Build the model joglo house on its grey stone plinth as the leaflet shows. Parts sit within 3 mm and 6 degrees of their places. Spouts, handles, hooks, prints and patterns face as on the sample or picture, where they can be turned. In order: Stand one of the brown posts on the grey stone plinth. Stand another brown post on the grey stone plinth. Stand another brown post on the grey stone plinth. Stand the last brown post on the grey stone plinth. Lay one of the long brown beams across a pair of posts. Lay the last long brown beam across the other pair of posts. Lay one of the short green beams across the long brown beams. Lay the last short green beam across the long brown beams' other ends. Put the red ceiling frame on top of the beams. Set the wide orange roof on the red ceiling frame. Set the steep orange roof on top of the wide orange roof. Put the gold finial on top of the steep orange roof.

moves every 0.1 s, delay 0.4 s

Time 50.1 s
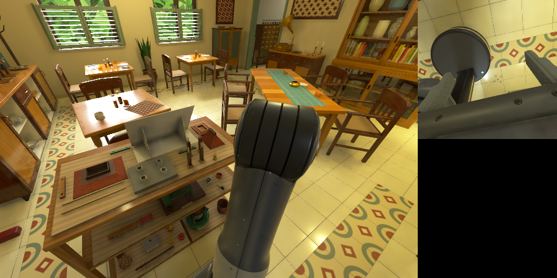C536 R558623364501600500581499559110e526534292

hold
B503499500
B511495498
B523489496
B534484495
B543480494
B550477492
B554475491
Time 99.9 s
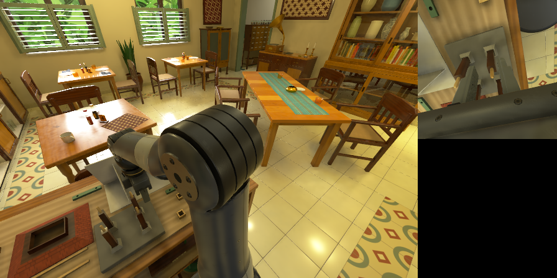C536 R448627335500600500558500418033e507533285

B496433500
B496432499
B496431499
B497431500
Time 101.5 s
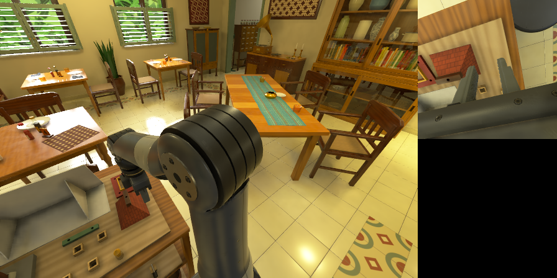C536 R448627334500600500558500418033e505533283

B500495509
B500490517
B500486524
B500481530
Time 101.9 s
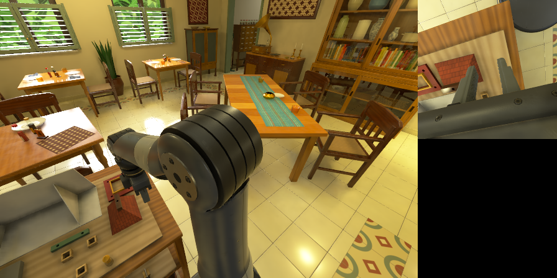C536 R448627334500600500558500418033e504533282

B501478536
B501475542
B501472548
B501468554
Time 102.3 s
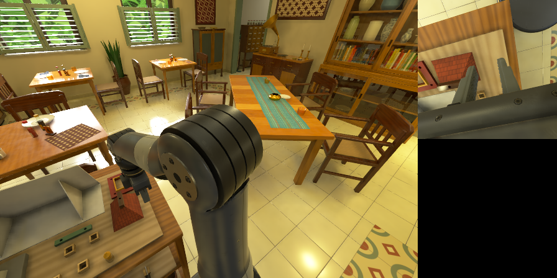C536 R448627334500600500558500418033e505533283

B502465559
B503462563
B503459567
B502458571
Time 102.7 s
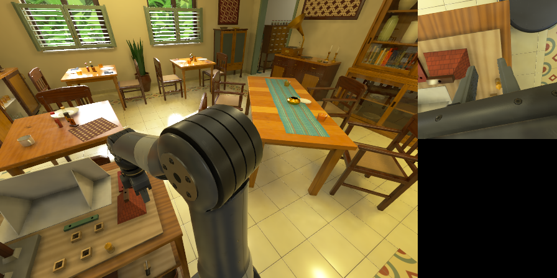C536 R448627334500600500558500418033e505533283

B503456574
B503454577
B503453579
B504452581
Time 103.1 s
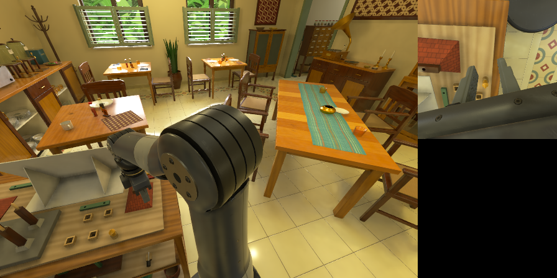C536 R448627334500600500558500418033e506533283

B504451582
B504451582
B504451582
B503451582
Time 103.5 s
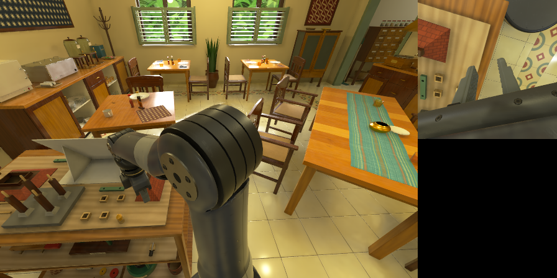C536 R448627334500600500558500418033e504533283

B503452580
B503454578
B504454577
B503455574
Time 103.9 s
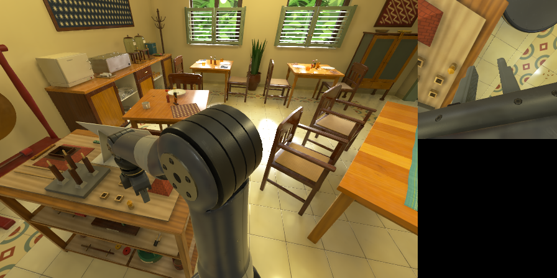C536 R448627334500600500558500418033e506533284

B503459569
B503461567
B502463562
B501466557
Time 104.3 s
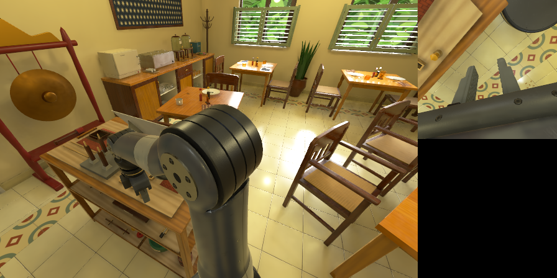C536 R448627334500600500558500418033e504533283

B501468553
B502472547
B501476541
B501480534
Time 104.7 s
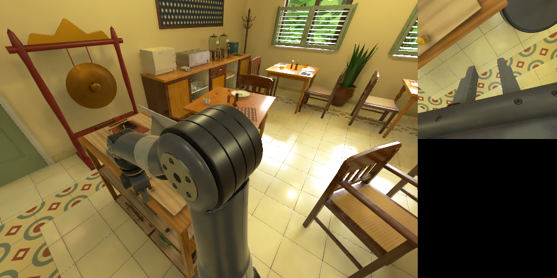C536 R448627334500600500558500418033e504533282

B500483528
B500487522
B500491515
B500495508
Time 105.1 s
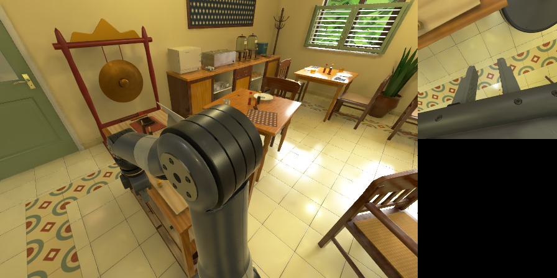C536 R448627334500600500558500418033e505533283

B500496503
B500490500
B500479499
B500467499
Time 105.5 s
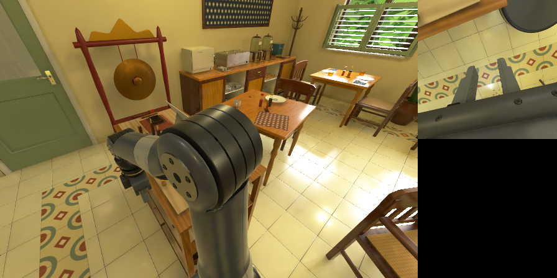C536 R448627334500600500558500418033e504533283

B500457500
B500449500
B500444500
B500439500
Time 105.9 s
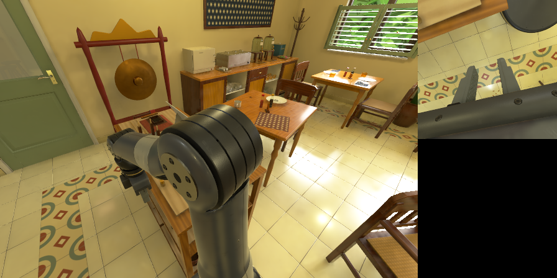C536 R448627335500600500558500418033e505533283

B500436500
B500437500
B500440500
B500444500
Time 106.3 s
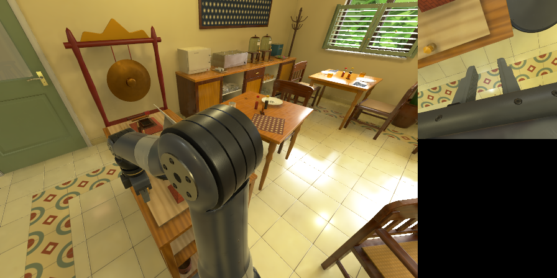C536 R448627334500600500558500418033e505533283

B500450500
B500458500
B500469500
B500480500
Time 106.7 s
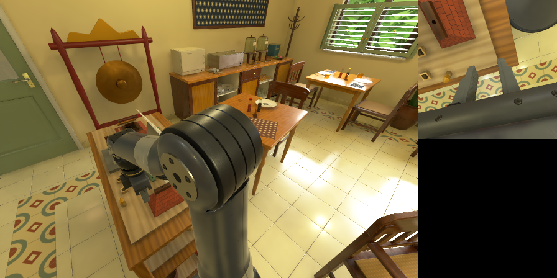C536 R448627334500600500558500418033e504533282

B500492499
hold
hold
hold
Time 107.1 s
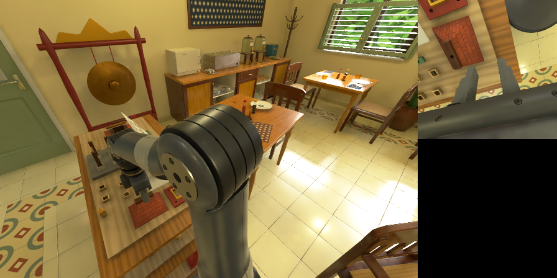C536 R448627334500600500558500418033e504533282

hold
R504500506500498500500
R508502513501496500500
R514504525502493501500
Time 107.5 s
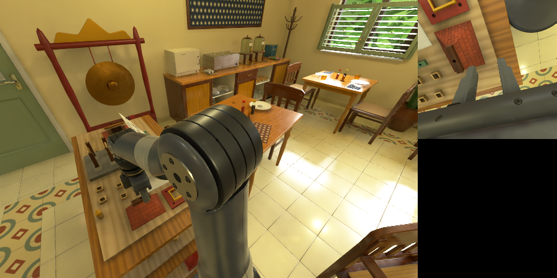C536 R448627334500600500558500418033e504533283

R520505535503489501500
R522507543504485500500
R522508545504483500500
R520508545504483501500
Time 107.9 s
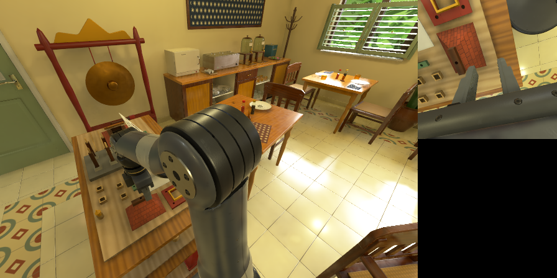C536 R449627337500600500560500420033e504533283

R518508543505483501500
R515508541505482500500
R513508541505482500500
R511509540505482501500
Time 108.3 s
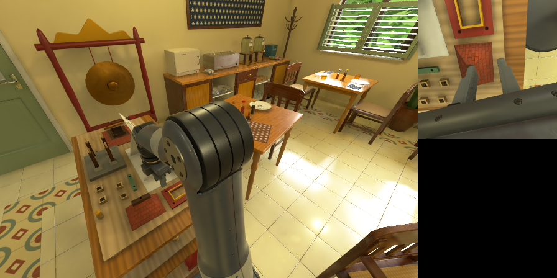C536 R458630355499600505576504435033e503534290

R509509539505482501500
R507509539505482501500
R505510539505482501500
R502511539505482500500
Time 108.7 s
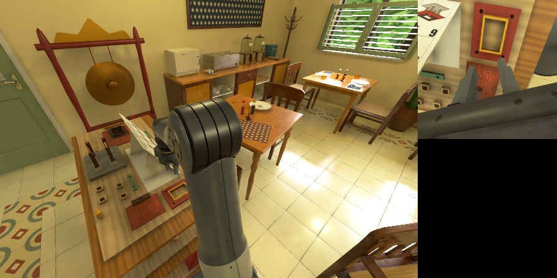C536 R465634373496599511590508458033e502537300

R498511538505482500500
R494512537505482501500
R491513537505482501500
R488514537505483501500
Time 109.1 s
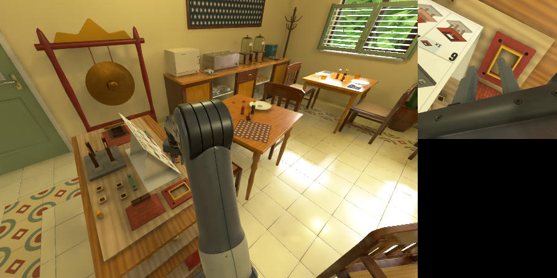C536 R469638391491598516598512485033e501542311

R484515537505482501500
R482517537504482501500
R480519537504483501500
R479522538505483501500
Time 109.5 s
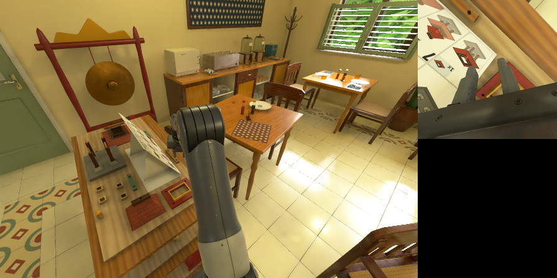C536 R466645410485597519598512516033e498553328

R478525537505483501500
R481527531504486501500
R485525523503489501500
R490517514502494500500
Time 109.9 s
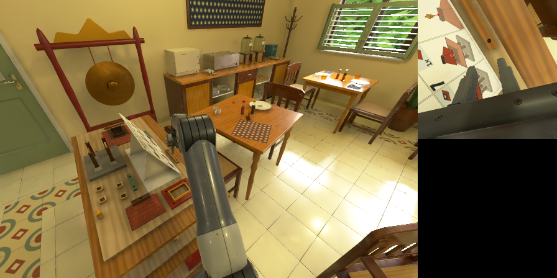C536 R459652425479596520591511540033e495565338

R495511506502498500500
hold
hold
hold
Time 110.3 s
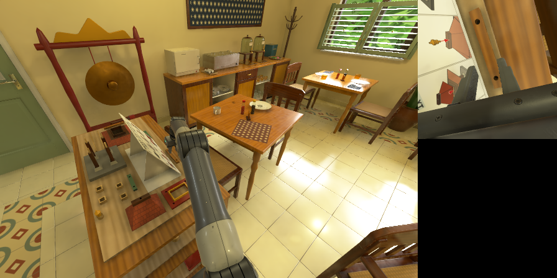C536 R450664438474595520580510559033e491585350

hold
hold
R500499499
hold
